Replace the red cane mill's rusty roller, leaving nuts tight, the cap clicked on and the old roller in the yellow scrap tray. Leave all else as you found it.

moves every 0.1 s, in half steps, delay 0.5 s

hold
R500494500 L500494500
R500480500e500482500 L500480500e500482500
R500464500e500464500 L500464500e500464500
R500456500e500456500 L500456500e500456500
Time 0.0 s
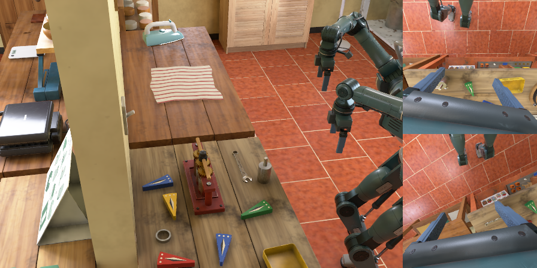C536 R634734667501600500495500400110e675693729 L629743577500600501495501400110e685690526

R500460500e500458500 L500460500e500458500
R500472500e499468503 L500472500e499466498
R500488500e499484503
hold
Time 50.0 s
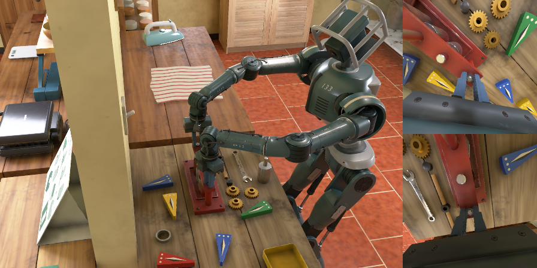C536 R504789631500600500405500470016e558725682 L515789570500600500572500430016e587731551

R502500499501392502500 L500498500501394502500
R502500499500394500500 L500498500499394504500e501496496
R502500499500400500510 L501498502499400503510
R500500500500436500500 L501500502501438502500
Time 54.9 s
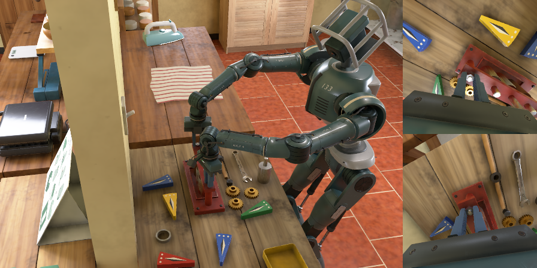C536 R504789631500600500599500512016e559721680 L515789570500600500445500583016e588731551

R498500501500392500500 L499500503501392502500
R497500499500392500500e500508500 L499500503501390502500e501496497
R497500499501392502500 L499500503501390502500
R497500499499392503500 L499500503501392502500
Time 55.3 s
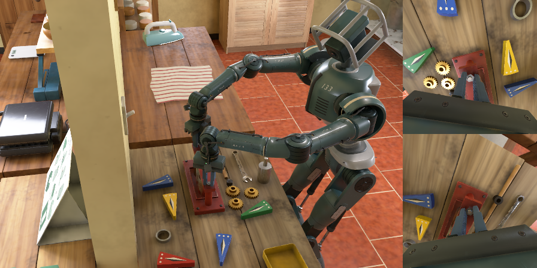C536 R504789631500600500561500580016e558722681 L515789570500600500402500519016e587731551

R497500499498390501500 L499500503501392502500
R497500499500392500500e500504500 L499500503499392503500e501496497
R497500499500392500500 L499500503499392503500
R499500498498392501500 L499500503501392502500
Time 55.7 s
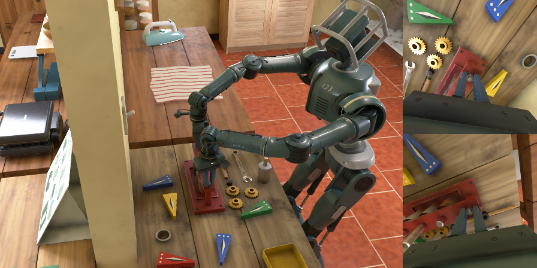C536 R504789631501600500485500599016e558723681 L515789570500600500419500442016e587731551

R499500498498392501500 L499500503501392502500e501496497
R499500498500392500500e501502497 L499500503501392502500
R499500498500390500500 L499500503501392502500
R499500498500390500500 L499500503501392502500
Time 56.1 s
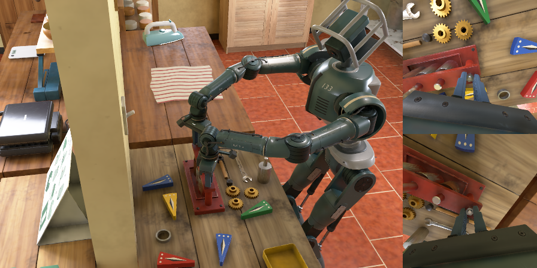C536 R504789631500600500418500557016e558724682 L515789570500600500486500401016e587731551

R499500498500392500500 L499500503501392502500
R501500497500390500500 L499500503501390502500
R501500497500390500500 L499500503499390503500
R501500497500392500500 L499500503499392504500e502494495
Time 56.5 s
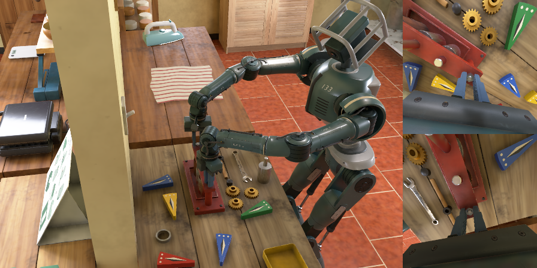C536 R504789631500600500402500481016e558725682 L515789570500600500561500421016e587730551

R502500499500392500500 L499500503501392504500
R502500499500392500500 L499500503501392502500
R502500499500400500510 L499500503501400502510
R502500499500436500500 L499500503501436502500
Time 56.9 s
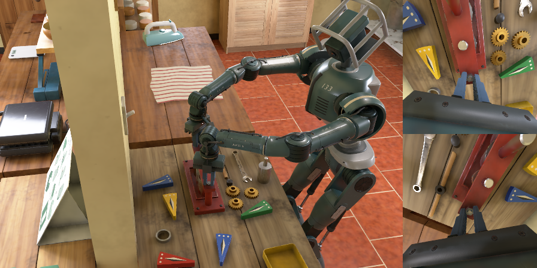C536 R503789631500600500447500415016e557726682 L515789570501600500599499490016e587731551

R500500500500476500500
hold
hold
L500500500
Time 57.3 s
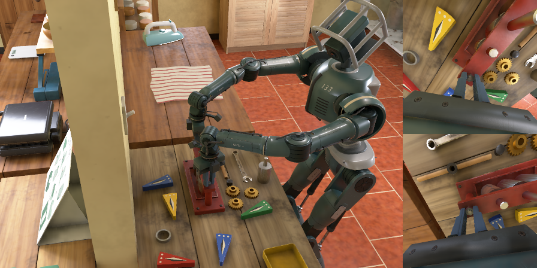C536 R503789631500600500524500403016e557727683 L515789570501600500576500565016e587731551

R500500500500508500500 L501500497500508500500
R500500500500546500500 L501500497500544500500e499494498
R498500501500584500500 L500500500500584500500
R498498501500604500500 L500498500500604500500
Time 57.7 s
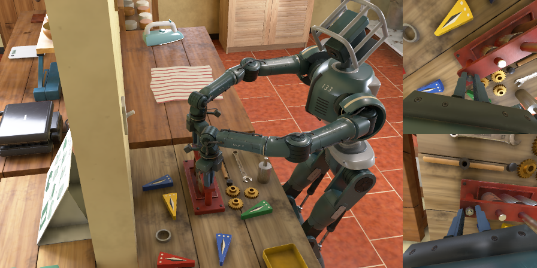C536 R504789631500600500551500414026e557727683 L515789570500600500555500583018e587731551

R500500500500608500500 L500500500499608498500
R500500500500608500500 L500500500499608498500e500496500
R501500502500608500500e500492500 L500500500499608498500
R500500500500608500500 L500500500499608498500
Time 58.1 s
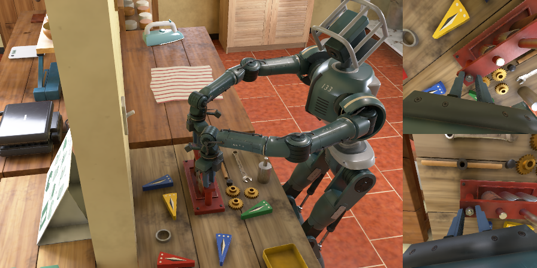C536 R504789631500600500538500407026e557727683 L515789570500600500566500575026e587731551

R500500500500608500500 L500500500499608498500
R500500500498608501500 L500502500499608498500
R500500500498610501500 L500500500502610499500
R500500500500608500500 L500500500501608497500e502496499
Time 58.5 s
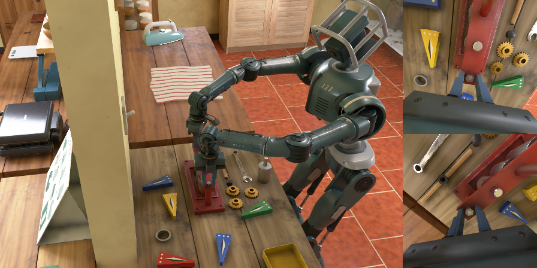C536 R503789631500600500461500408026e557727682 L515789570500600500600500506026e588731551

R500500500499608498500 L499500498499608498500
R500498500499608498500e503492497 L500500500500608500500
R499500503500610500500 L501500502500608500500
R500500500500608500500 L500500500499608498500
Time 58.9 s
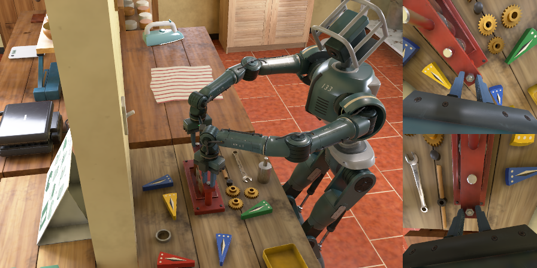C536 R504789631500600500407500464026e558725682 L515789570500600499574500432026e587731551

R502502499500606500500 L500500500499608498500
R500500500500608500500 L500500500499608498500
R500500500500608500500e500500500 L500500500499608498500e500496500
R499498498500608500500e504492494 L500500500500608500500
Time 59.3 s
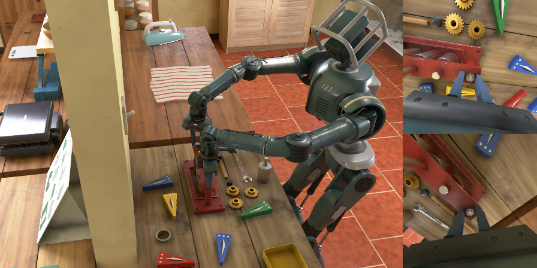C536 R503789631500600500410500543026e558724682 L515789570500600500502500400026e588731550

R500500500500608500500 L500500500500608500500
R500498500500606500500 L500500500499606498500
R502500499500608500500 L500500500499608498500e498494501
R500500500500608500500 L500500500499608498500
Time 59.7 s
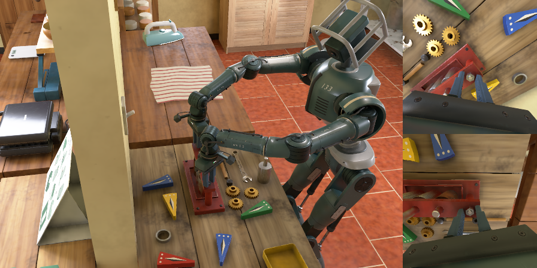C536 R504789631500600500468500595026e558723682 L515789570500600500429500429026e588732550

R500500500498608501500 L499498498499608498500
R500500500498608501500 L500500500499608498500
R500500500499600498500 L500502500500602500500
R500500500499562498500 L500500500502564499500
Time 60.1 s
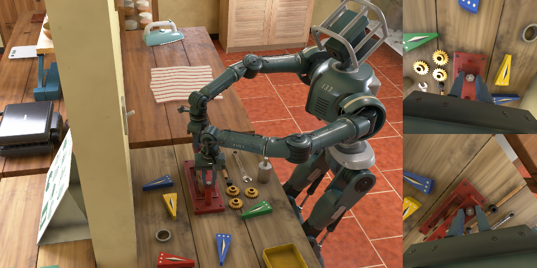C536 R504789631500600500546500589026e558722681 L515789570500600500400500502026e588732550

R500500500500524500500
hold
R500500500500500500474 L499500503500500500474
hold
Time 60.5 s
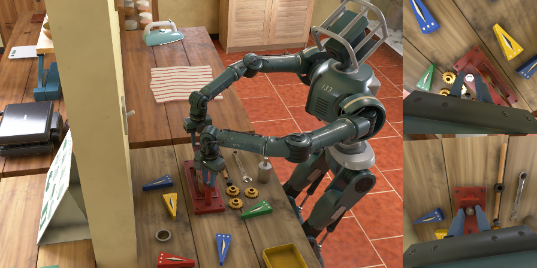C536 R504789631499600500596501528026e558721681 L515789570500600499432501574026e587731551

L500500500
hold
hold
hold
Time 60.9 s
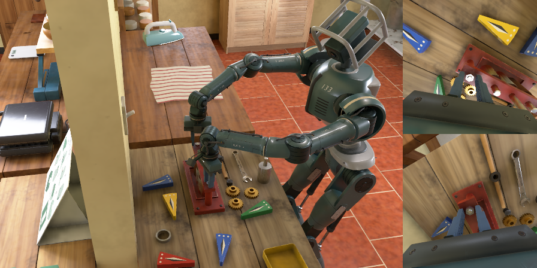C536 R504789631500600500600500500026e559721680 L515789570500600500456500590026e588732551

R500502500500456500500 L499500503501454502500e499492498
R500502500500410500500 L499500503501410502500
R498500501500392500500 L499500503501392502500
R498500501501392502500e498496501 L499500503501390502500
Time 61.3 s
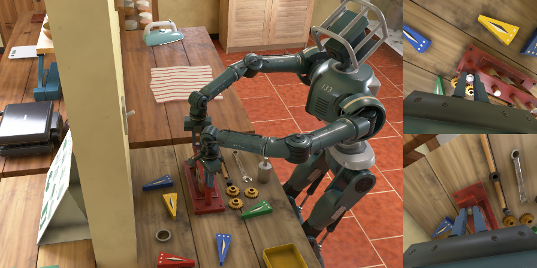C536 R504789631500600500600500500016e559721680 L515789570500600500456500590016e587732551

R498500501501392502500 L499500503501392502500
R498500501501392502500 L499500503501392502500
R498500501501392502500 L499500503501392502500
R498500501500392500500e501502502 L499500503501390502500e501498497
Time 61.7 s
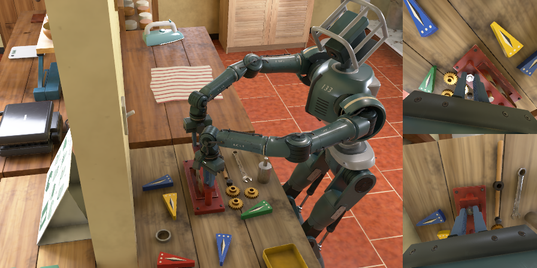C536 R504789631500600500591500541016e558722680 L515789570500600500423500564016e587731551

R497500499500392500500 L499500503501392502500
R497500499501392502500 L499500503501392502500
R497500499499392503500 L501500502499392503500e499498498
R497500499498390501500 L501500502499392503500
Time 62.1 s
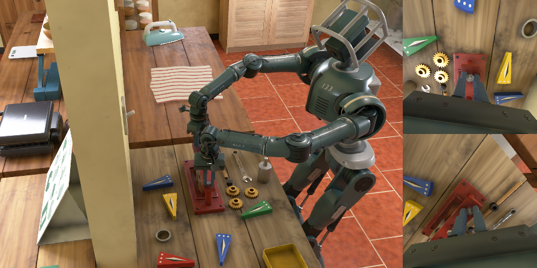C536 R504789631500600500534500594016e558722681 L515789570500600500401500489016e587731551

R497500499500392500500 L499500503501392502500
R497500499500392500500 L499500503501392502500e500496500
R497502499498392501500 L501500502501392502500
R499502498498392501500 L501500502501392502500
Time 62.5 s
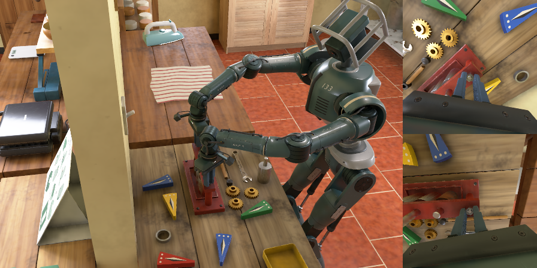C536 R504789631500600500455500590016e558723681 L515789570500600500440500420016e587731551

R499500498501392502500 L501500502501392502500
R499500498500392500500 L499500503501392502500e500496500
R499502498500392500500 L499500503501392502500
R499502498498392501500 L499500503501392502500
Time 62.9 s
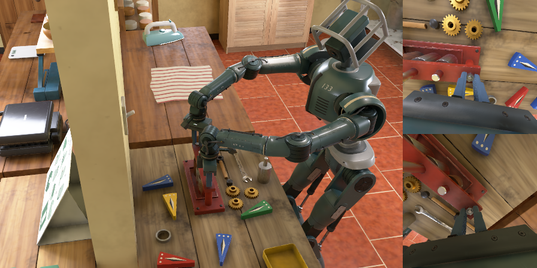C536 R504789631500600500404500530016e558724682 L515789570500600500516500401016e587731551

R501502497500392500500 L499500503501392502500
R501502497500392500500 L499500503501392502500e499494498
R501502497500390500500 L499500503501392502500
R502502499500390500500 L499500503501392502500
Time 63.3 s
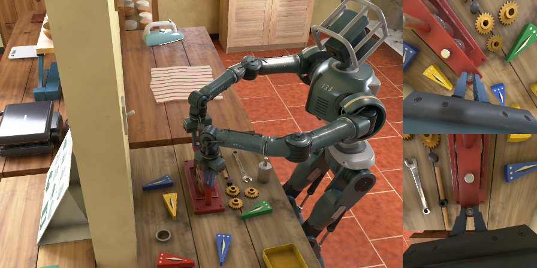C536 R503789631500600500412500452016e558725682 L515789570500600500582500443016e587731551

R502502499500390500500 L499500503499390504500
R502502499500400500510 L499500503499400504510
R502502499500438500500 L499500503501438502500e501494497
R500500500500476500500 L499500503500476500500
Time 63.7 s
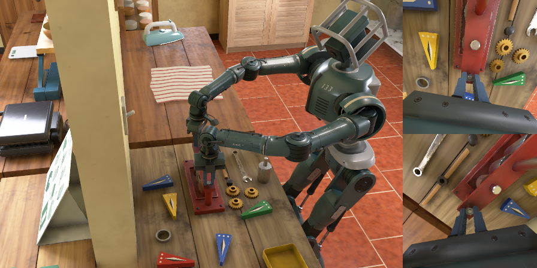C536 R503789631500600500474500404016e557726682 L515789570501600500598499519016e587730551

hold
R500500500500508500500 L501500497500508500500
R500500500500546500500 L501500497500546500500
R500500500500586500500 L500500500500586500500
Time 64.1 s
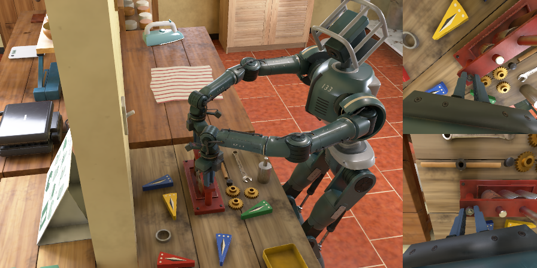C536 R504789631500600500547500412024e557727683 L515789570500600500559500581021e588731551

R500498500500606500500 L500500500500604500500
R500500500500608500500 L500500500499608498500
R500500500500608500500e501492497 L500500500499608498500e496496501
R498500501500608500500 L500500500501608497500
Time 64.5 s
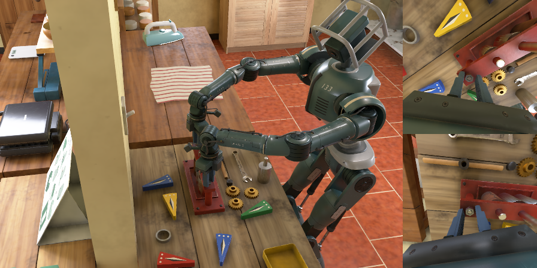C536 R504789631500600500545500411026e557727683 L515788570500600500560500580026e587730551

R500500500498608501500 L500500500501608497500
R500500500497608499500 L500502500499610498500
R500500500499608498500 L500500500500608500500e499496498
R500500500500608500500 L500500500500606500500
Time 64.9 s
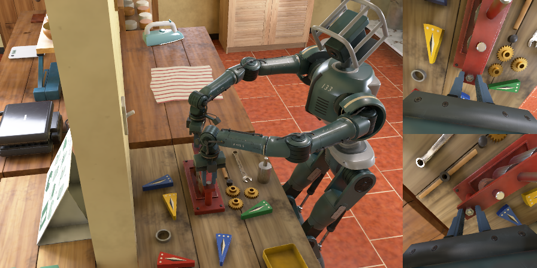C536 R504789631500600500471500404026e557726683 L515788570500600500599500516026e588731550

R500500500500608500500 L500500500499608498500
R498500501500606500500 L500500500499608498500
R500500500500608500500 L500500500499608498500
R502498499500610500500e501496504 L502500499499608498500e500496500
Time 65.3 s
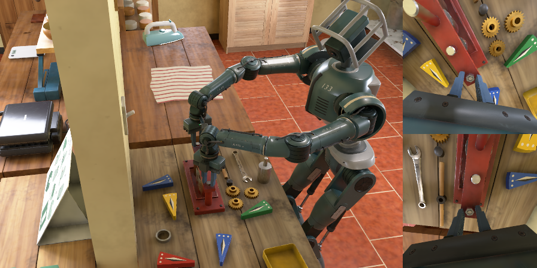C536 R503789631500600499411500455026e557725683 L515789570500600500580500440026e587731551

R500500500500608500500e503490497 L500500500499608498500
R500500500500608500500 L498500501500608500500
R500500500500608500500 L500500500502608499500
R500500500498608501500 L502500499499608498500
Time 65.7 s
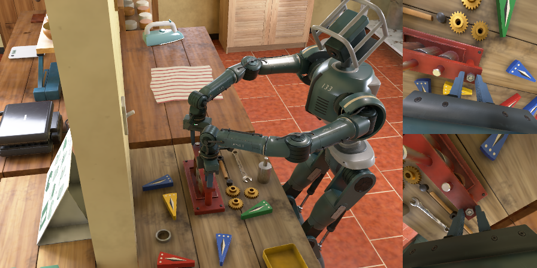C536 R503789631500600500405500533026e558725682 L515788570500600500512500401026e587731551

R500500500498608501500 L500500500499608498500
R500500500499608498500 L500500500499608498500e500496500
R500500500499608498500 L500500500499608498500
R500500500500608500500e502490495 L500500500499608498500
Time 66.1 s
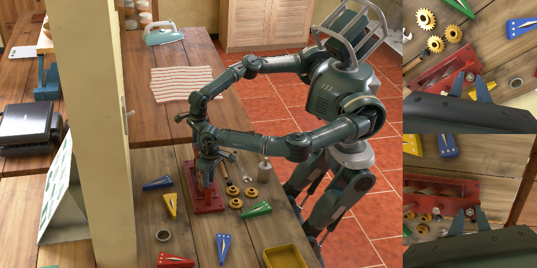C536 R504789631500600500459500591026e558723681 L515789570499600500437500422026e588731551

R500500500500608500500 L498500501500608500500
R500500500500608500500 L498500501500608500500
R500500500500608500500 L500500500499610498500
R500500500499600498500 L500500500499602498500e502494499
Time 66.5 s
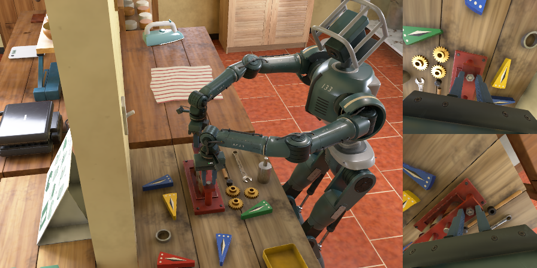C536 R504789631500600500537500593026e558723681 L515789570500600500400500492026e588731550

R500500500499564498500 L500500500500562500500
R500500500500524500500 L500500500500524500500
hold
R501500502500500500474 L500500500500500500474
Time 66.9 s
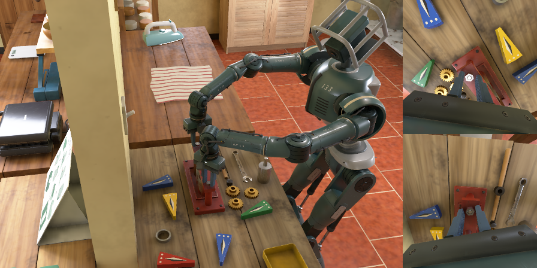C536 R503789631500600500593500538026e558721680 L515788570500600500425500566026e588731551

hold
R500500500
hold
hold
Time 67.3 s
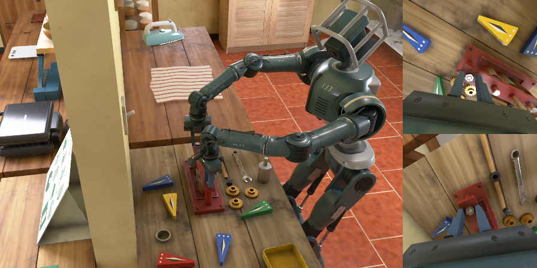C536 R504789631500600500600500500026e559721680 L515789570500600500456500590026e588731551

hold
R500500500500454500500 L499500503500454500500
R500500500500410500500 L499500503501410502500
R500500500500394500500 L499500503501394502500
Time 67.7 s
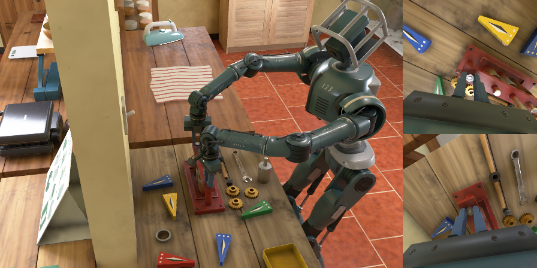C536 R504789631500600500600500500017e559720680 L515789570500600499456500590016e588731550

R500500500501392502500 L499500503501392502500e500496500
R500500500501392502500 L499500503501392502500
R500500500500392500500 L499498503501390502500
R498500501500394500500 L499498503501392502500
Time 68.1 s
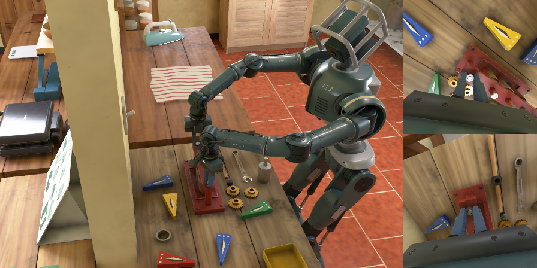C536 R504789631500600500597500523016e559721680 L515789570500600499437501578016e588731551

R498500501500392500500 L499498503501392502500e502496499
R498500501500392500500 L499498503501392504500
R498500501501392502500 L501498502501390504500
R497500499501392502500 L501498502501390502500
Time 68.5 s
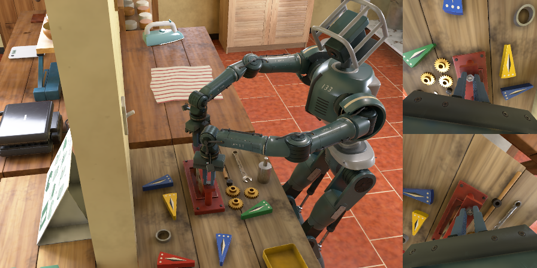C536 R504789631500600500551500586016e558722681 L515789570500600499400500509016e587731551

R499500498500392500500e501504497 L501498502501392502500e498496501
R499500498500390500500 L501498502501392502500
R499500498501390502500 L501498502501392502500
R499500498498392501500 L501498502501392502500e497494499
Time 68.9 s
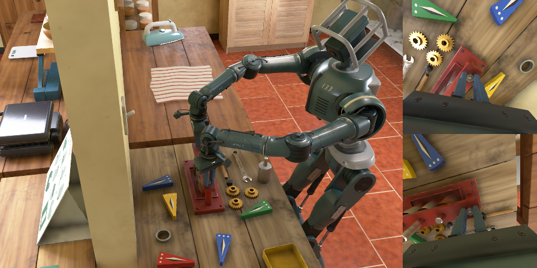C536 R504789631500600500474500597016e558723681 L515788570500600500425500434016e587731551

R499500498498392501500 L501498502501390502500
R499500498500392500500 L501498502501392502500
R499500498500392500500 L501498502501392502500
R499500498498392501500 L501498502501392502500
